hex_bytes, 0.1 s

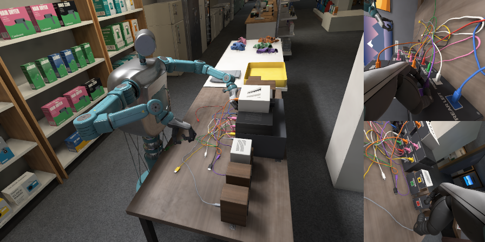R -58 599 772, 3 96 -28, 99 1 14, 17, tips 17 24 107, 17 69 108, 7 44 74. L 309 727 1260, 54 80 -27, 43 0 90, 1, tips 20 -35 107, 18 -57 108, 7 -45 62. Base. Camera 830, -6 52 85, 99 12 0

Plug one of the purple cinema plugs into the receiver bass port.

800800800800800800D208008008008008008008008008008048027FC800800800FF7800800800800800800800800800800800800
